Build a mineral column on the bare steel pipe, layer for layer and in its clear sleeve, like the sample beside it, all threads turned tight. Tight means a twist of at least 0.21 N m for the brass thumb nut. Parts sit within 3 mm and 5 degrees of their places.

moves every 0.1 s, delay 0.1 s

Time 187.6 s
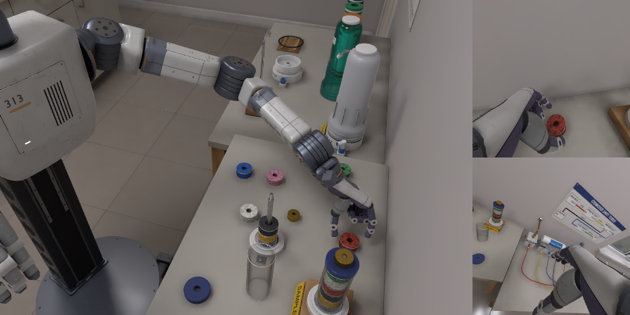C543 R434598317500600500581500442096t515488623i521606624m504606625r487607622l472604602e348590301 L572689389498591460400500504042t515492624i515415626m506456574r490460566l479461560e503642480

L500512500t500496500
L500515500i500504500
L500514500t500497500i500505500
L500510500t500497500i500505500
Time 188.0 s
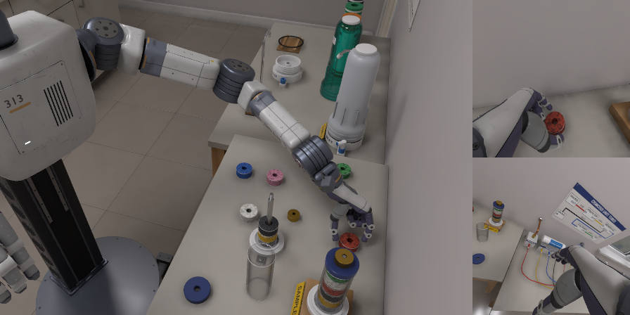C543 R434598317500600500581500442096t515488623i521606624m504606625r487607622l472604602e348590301 L572693389498591460400500504035t515487624i515419626m506456574r490460566l479461560e502644479

L500505500t500496500i500505500
L500502500t500496500i500506500
Lt500496500i500506500
Lt500498499i500504499
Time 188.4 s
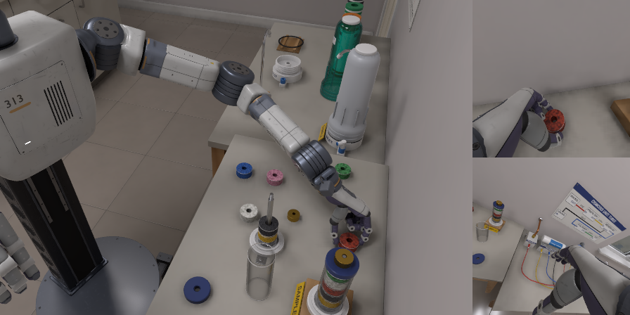C543 R434598317500600500581500442096t515488623i521606624m504606625r487607622l472604602e348590301 L572697389498591460400500504028t515483624i515425626m506456574r490460566l479461560e502645479

Lt501492499i501508498m500500499r500500498l500499499
Lt501487498i502513497m500500497r500500497l501500497
Lt501485498i502514497l501499497
Lt501484497i502514497m500500497r500500497
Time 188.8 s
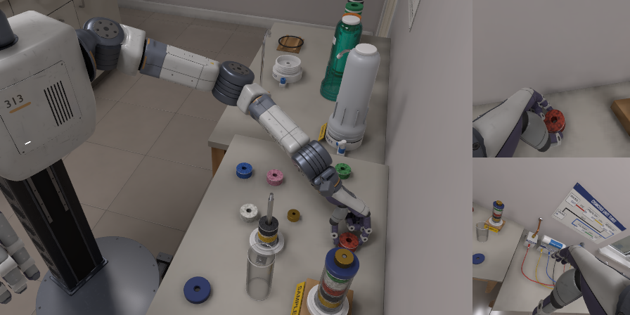C543 R434598317500600500581500442096t515488623i521606624m504606625r487607622l472604602e348590301 L572697389498591460400500504026t515483624i515427625m506456572r491460564l479461558e502645479

Lm500500497r500500497l501500498
L500496500m500500497l500500498
L500490500t501486498i501515497m500500497r500500497l500500498
L496478500
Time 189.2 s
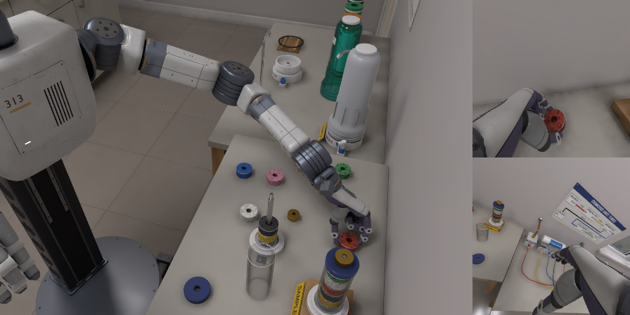C543 R434598317500600500581500442096t515488623i521606624m504606625r487607622l472604602e348590301 L572696389498591460400500504025t515482624i516427625m507456568r491460561l479460555e502645479

L489465500m500500497r499500497l500499498
L480455501e504483517
L471452501e503481520
L464453502t502485497m500499498r500499499l500499498
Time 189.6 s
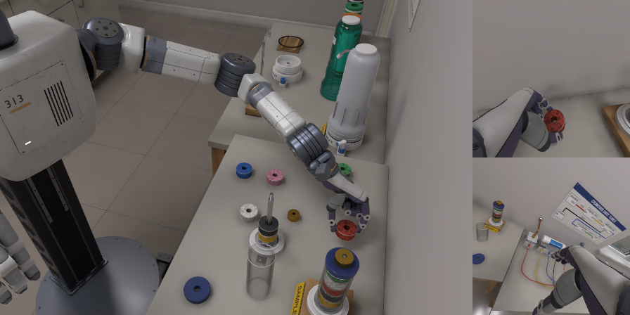C543 R434598317500600500581500442096t515488623i521606624m504606625r487607622l472604602e348590301 L568684389499591459400500504026t515482624i515427625m507456565r490460558l479459553e503641483

L461453501
L460454501
L461454501500501501500m500500499r500499499
L459455502
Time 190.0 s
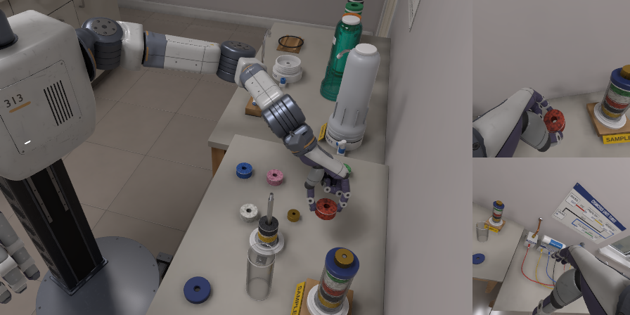C543 R434598317500600500581500442096t515488623i521606624m504606625r487607622l472604602e348590301 L552664390499591459400501504026t515482624i515427625m507455563r490459557l478459551e504635489

L457457502e503482504
L454468501r500498499
L453483501
L457496501
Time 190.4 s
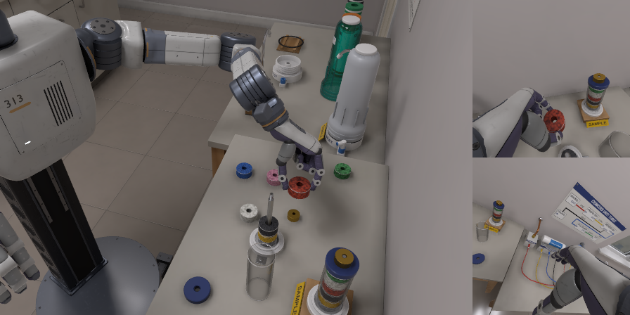C543 R434598317500600500581500442096t515488623i521606624m504606625r487607622l472604602e348590301 L537650391499591459400501504026t515482624i515427625m507455563r490458556l478459551e505629492

L470502501
L483503501
L492503500
hold
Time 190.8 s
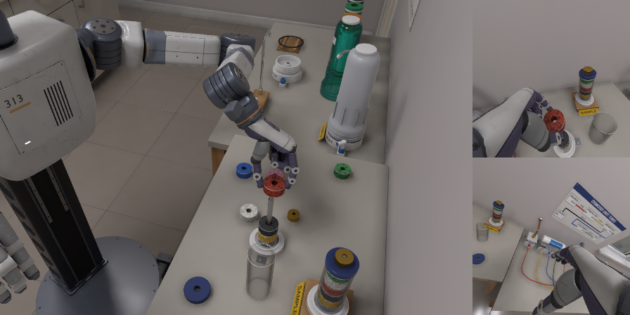C543 R434598317500600500581500442096t515488623i521606624m504606625r487607622l472604602e348590301 L524649391498591459400500504026t515482624i515427625m507455563r490457556l478459551e504629492

hold
hold
L500505500
L499511500
L499521500
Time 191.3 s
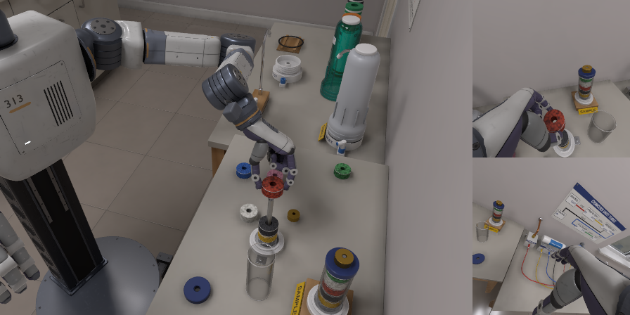C543 R434598317500600500581500442096t515488623i521606624m504606625r487607622l472604602e348590301 L523651391498591459400500505026t515482624i515427625m507455563r490457556l478459551e504630492

L500528500
L500537500e496511506
L500542500
L500541500
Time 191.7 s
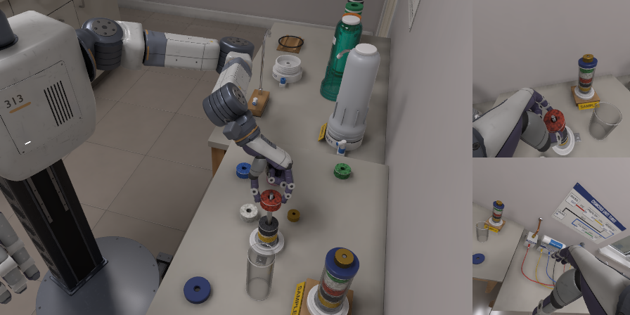C543 R434598317500600500581500442096t515488623i521606624m504606625r487607622l472604602e348590301 L523660391498591460400500505026t515482624i515427625m507455563r490457556l478459551e503634494

L500537501
L500526501
L500517500
L500508500
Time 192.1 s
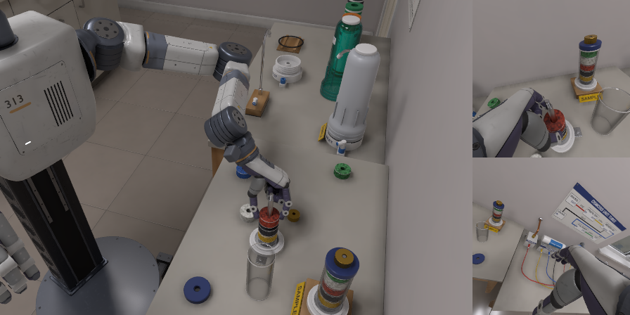C543 R434598317500600500581500442096t515488623i521606624m504606625r487607622l472604602e348590301 L523675391498591459400500505026t516482624i515427625m507455563r490457556l478459551e501639495

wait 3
Lt500493499i501507499
L500499501t500499500i500501500
L500499502t500502500i500498500
L500499503t500504500i500496500
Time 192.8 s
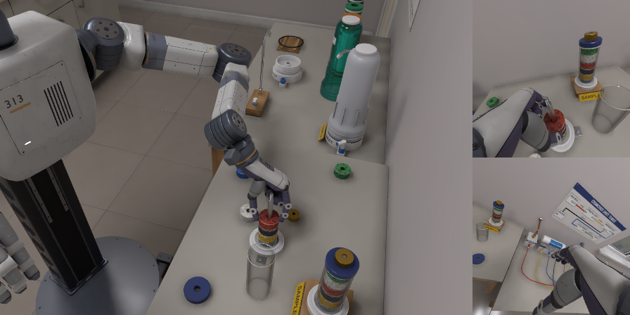C543 R434598317500600500581500442096t515488623i521606624m504606625r487607622l472604602e348590301 L523677391498591459400500505027t515482624i515427625m507455563r490457556l478459551e501640495

L500500506t500510500i500489500m500501503r500501502l500501501
L500500510t500511500i500488500m500501507r500504503l501503503
L500499521t500507500i500492500m500502507r500501505l500502505
L497500532m500500506r500501504l500501503
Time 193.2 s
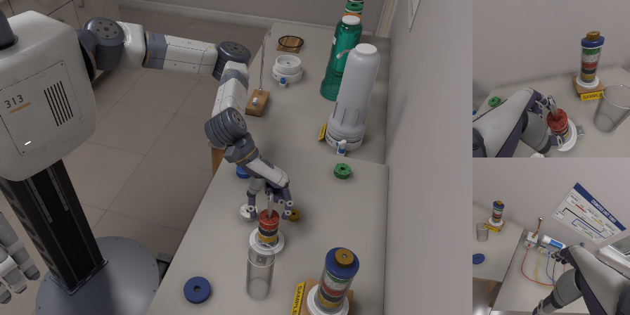C543 R434598317500600500581500442096t515488623i521606624m504606625r487607622l472604602e348590301 L523677393498591459400500505040t515491624i515416626m507456566r490458557l478460552e500640498

L488507538m500500505r499499505l500500502
L478515535t500499500l500499503e486491535
L474523527r500500503e487497526
L477526517r500500502e490502517
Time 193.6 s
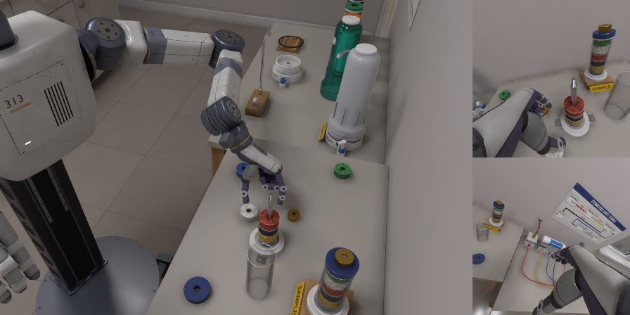C543 R434598317500600500581500442096t515488623i521606624m504606625r487607622l472604602e348590301 L519679407498591459400500505044t515494624i515414626m507457573r490459563l478461556e496637511

L485523509l501500501
L493516503r500501501
L498509501r500501501
Ll500501501
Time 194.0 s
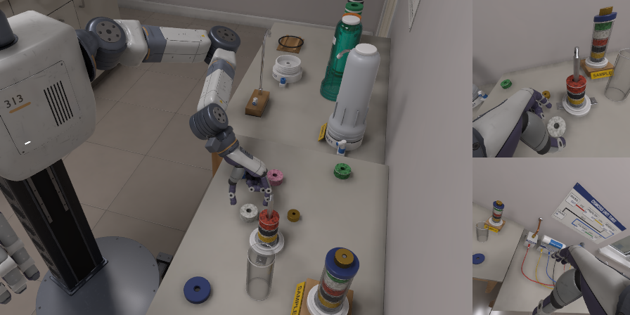C543 R434598317500600500581500442096t515488623i521606624m504606625r487607622l472604602e348590301 L513688411498591459400500505043t515493624i515414626m507457574r490459565l479460558e493638515

hold
hold
L500505499t499495500i500504500
L500511499
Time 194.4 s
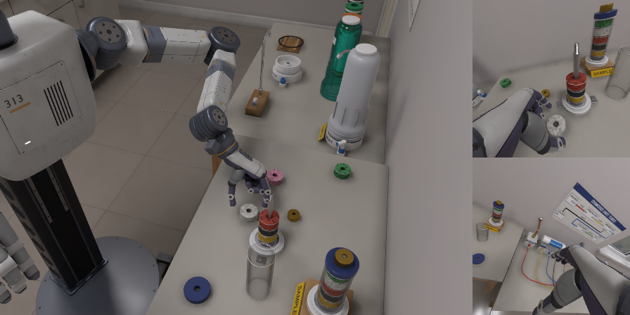C543 R434598317500600500581500442096t515488623i521606624m504606625r487607622l472604602e348590301 L512689411498591459400500505043t515493624i515414626m507457574r490460566l478461559e493638515

L500517500t500495500i500504500
L500517500t500496500i500505500
L500515500t500497500i500505500
L500510500t500497500i500505500
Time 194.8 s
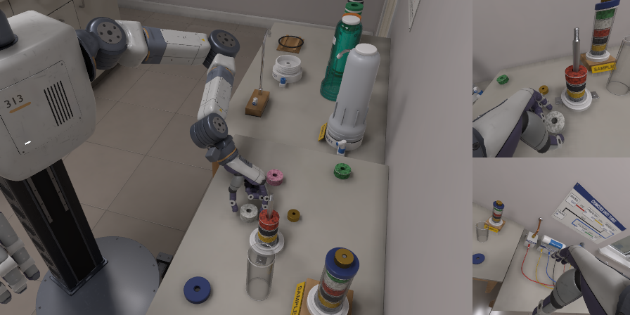C543 R434598317500600500581500442096t515488623i521606624m504606625r487607622l472604602e348590301 L512695411498591459400500505034t515487624i515420626m507457574r490460566l478461559e492641515

Lt500497500i500505500
Lt500496500i500505500
L500500500t500496500i500506500
Lt500501500i500501500
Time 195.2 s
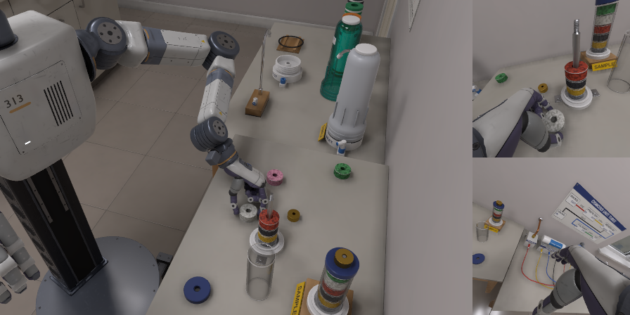C543 R434598317500600500581500442096t515488623i521606624m504606625r487607622l472604602e348590301 L512697411498591459400500505028t515484624i515425626m507457574r490460566l478461559e492642515

Lt501495500i501506499
Lt501489499i501511498m500500497r500500497l501499498
Lt501484498i501514497
Lm500500497r500500497l501499497
Lt501484497i502515497m500500497r500500497
Lm500500497l501500498
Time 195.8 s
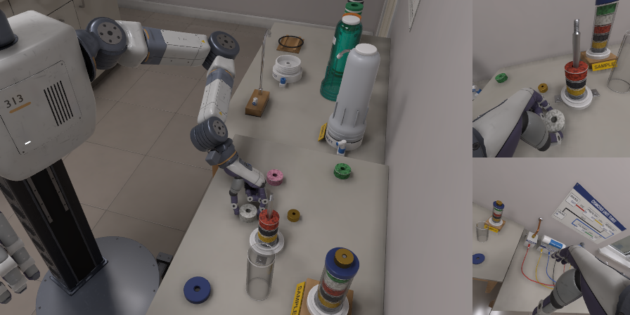C543 R434598317500600500581500442096t515488623i521606624m504606625r487607622l472604602e348590301 L512697411498591459400500505026t515483625i515427625m507457571r490460563l479460557e492642515

Lm500500497r500500497l500500498
L500497500i502516497m500500497l500500498
L500492500m500500497r500499497l500500498
L500481500
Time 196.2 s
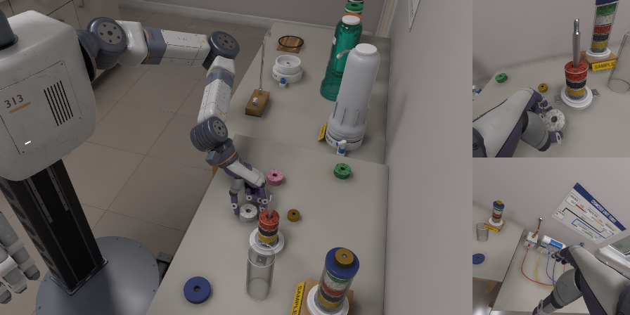C543 R434598317500600500581500442096t515488623i521606624m504606625r487607622l472604602e348590301 L512697411498591459400500505026t515482624i515427625m507456568r490460560l479460555e492642515

L500469500m500500497r500499498l500499498
L500458500
L500450500e506480501
L500447500m500498499r500499499l500499499e506480500
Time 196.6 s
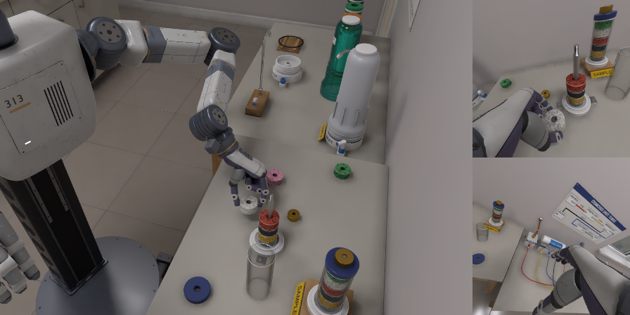C543 R434598317500600500581500442096t515488623i521606624m504606625r487607622l472604602e348590301 L513686411498591459400500504026t515482624i515427626m507456564r490459558l478459552e493638516

L500446499e507480498
L502447496
L505448490r499499499
L510453481
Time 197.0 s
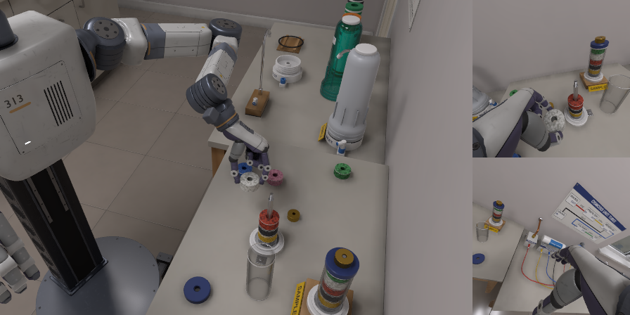C543 R434598317500600500581500442096t515488623i521606624m504606625r487607622l472604602e348590301 L513665411498591459400500505026t515482624i515427626m507455563r490458557l478458551e496630515

L516461472
L519474465
L520489463
L517500468
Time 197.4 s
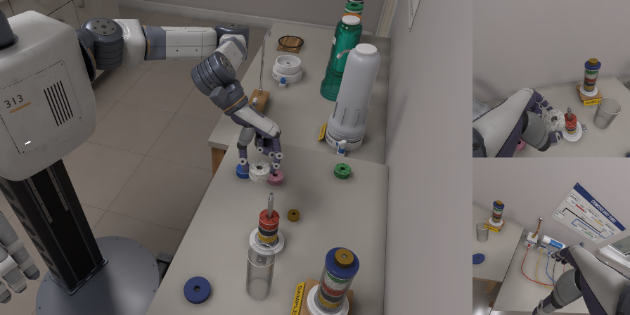C543 R434598317500600500581500442096t515488623i521606624m504606625r487607622l472604602e348590301 L518649401498591460400500505026t515482624i515427626m507455563r489458556l478458551e502628502

L512504478
L507503489e502500491
L503501496e501498497
L501500498e501497499
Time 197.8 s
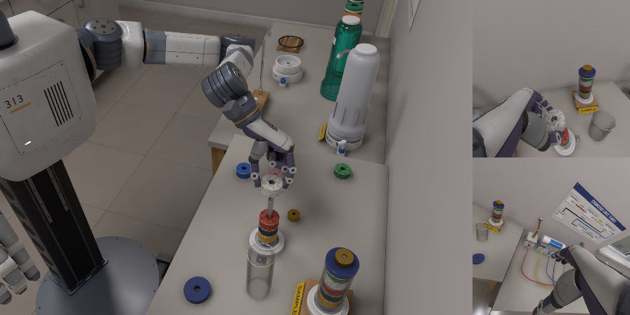C543 R434598317500600500581500442096t515488623i521606624m504606625r487607622l472604602e348590301 L523649391498592460400500505026t515482624i515427626m507455563r489458556l478458551e504630492

hold
hold
hold
hold
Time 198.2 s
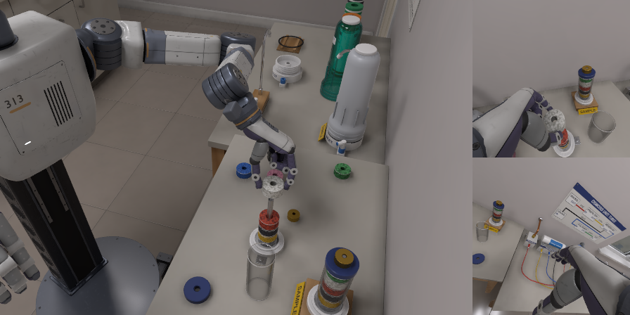C543 R434598317500600500581500442096t515488623i521606624m504606625r487607622l472604602e348590301 L523649391498591460400500505026t515482624i515427626m507455563r489458556l478458551e505629492

L499504501
L499509501
L500517500
L500523500
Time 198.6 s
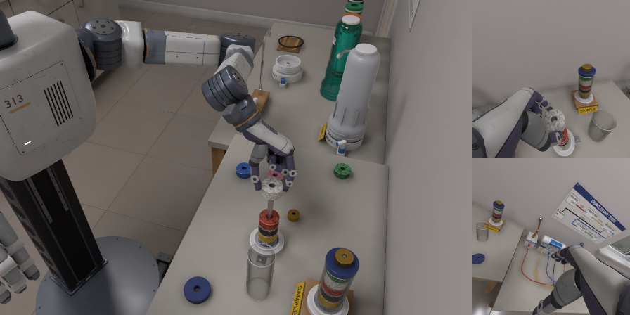C543 R434598317500600500581500442096t515488623i521606624m504606625r487607622l472604602e348590301 L523651391498591460400500505026t515482624i515427626m507455563r489458556l478458551e504629492

L500529500
L500532501
L500532500
L500528500
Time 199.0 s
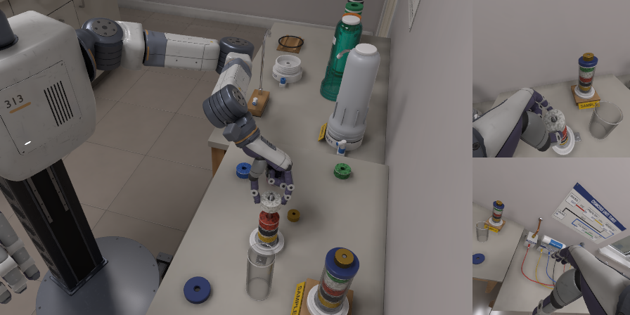C543 R434598317500600500581500442096t515488623i521606624m504606625r487607622l472604602e348590301 L523662391498591460400500505026t515482624i515427626m507455563r489458556l478458551e503634494

L500520500
L500513500
hold
hold
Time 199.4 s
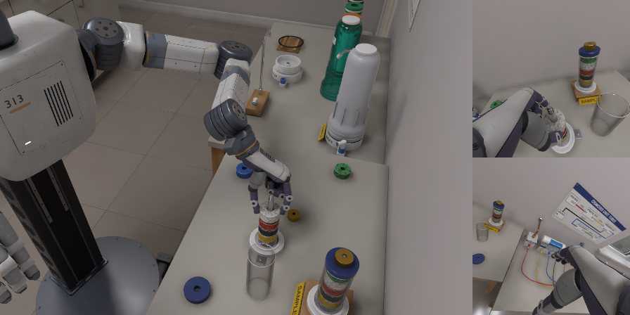C543 R434598317500600500581500442096t515488623i521606624m504606625r487607622l472604602e348590301 L523671391498591460400500505026t515482624i515427626m507455563r489458556l478458551e502638495

hold
L500500501t501489498i501512498
Lt500496500i500504500
L500500502t500501500i500499500
L500499503t500503500i500497500
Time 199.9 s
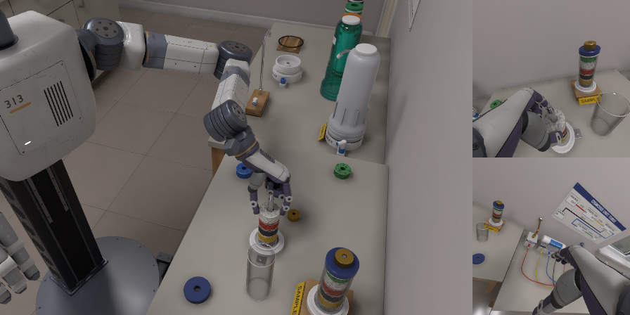C543 R434598317500600500581500442096t515488623i521606624m504606625r487607622l472604602e348590301 L523671391498591459400500505027t515482624i515426626m507455563r489458556l478458551e502638495

L501499507t500505500i501495500
L501499512t500512500i500487500m500501505r500500503l501502502
L503499523t500509500i500489500m500502507r500501504l500501503e494492524
L506498535t500505500m500502507r500502507l501502505e490486536
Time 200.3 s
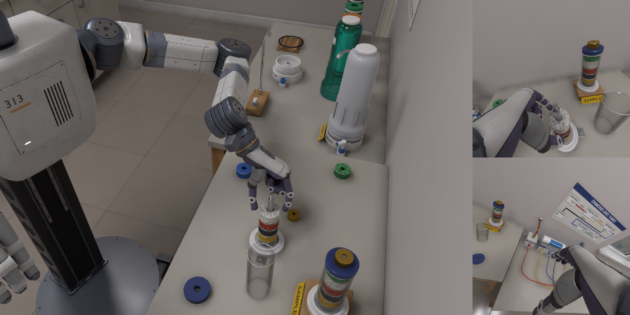C543 R434598317500600500581500442096t515488623i521606624m504606625r487607622l472604602e348590301 L523671395498591459400500505040t515491625i515416626m507455565r490458558l478459552e501638498

L516501542i500499500m500500506r500500504e486484543
L527505543m500500505r500500503l500500502e484485541
L537508539r500500502l500500502
L542510536r500500502
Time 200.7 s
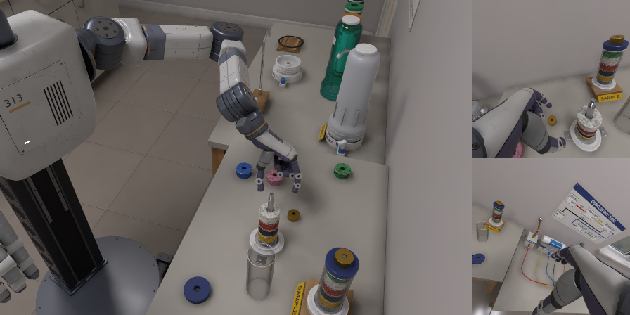C543 R434598317500600500581500442096t515488623i521606624m504606625r487607622l472604602e348590301 L531671410498591459400500505044t515494625i515413626m507456573r490459563l478460557e496632512

L542511534r500500502
L542511534l501500501
L543510535r500501501l501500501
L543510535
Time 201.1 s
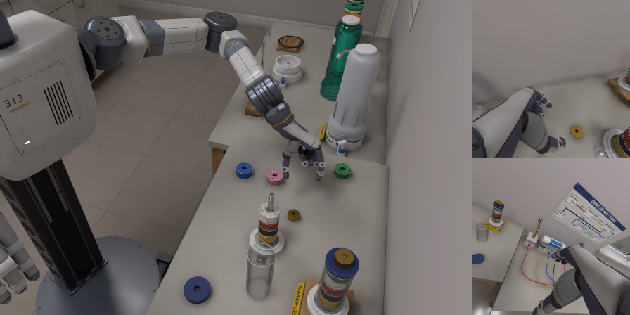C543 R434598317500600500581500442096t515488623i521606624m504606625r487607622l472604602e348590301 L548676424498591459400500505044t515494625i515413626m507457574r490459565l478461558e492629521

L543510534r500501501l500500501
L542511533
L543511534
L542511534e503498497
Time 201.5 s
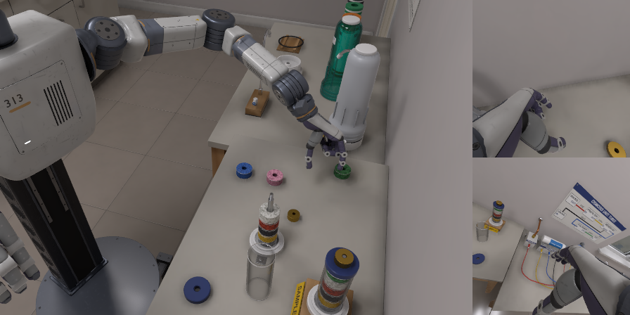C543 R434598317500600500581500442096t515488623i521606624m504606625r487607622l472604602e348590301 L563679435498591459400500505044t515494625i515413626m507457574r490460566l478461559e490628524

L538514530e504501494
L532516525
L519517516
L509514508
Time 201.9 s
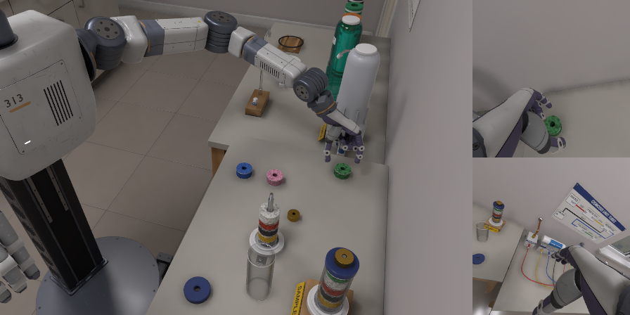C543 R434598317500600500581500442096t515488623i521606624m504606625r487607622l472604602e348590301 L579685448498591459400500505044t515494625i515413626m507457574r490460566l478461560e491629521

L503508502
L501504500
hold
hold
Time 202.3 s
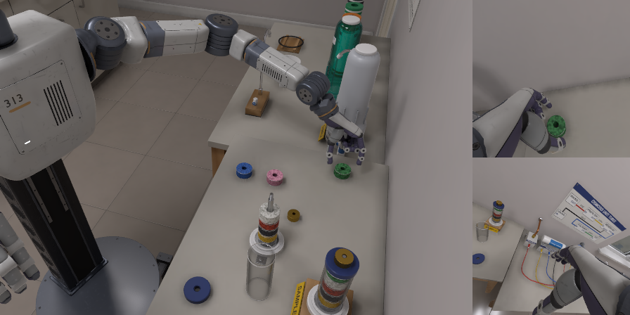C543 R434598317500600500581500442096t515488623i521606624m504606625r487607622l472604602e348590301 L581689450498591459400500505044t515494625i515413626m507457574r490460566l478461560e492630520

hold
L500503500t500496500i500502500
L500505499
L500507499
L500508500t500497500i500503500
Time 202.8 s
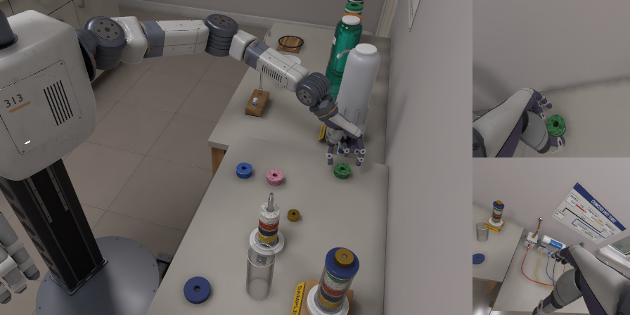C543 R434598317500600500581500442096t515488623i521606624m504606625r487607622l472604602e348590301 L580690449498591459400500505040t515491625i515415626m507457574r490460566l478461560e492631520

L500512501t500497500
L500515500t500497500
L500514500t500497500i500503500
L500510500t500497500
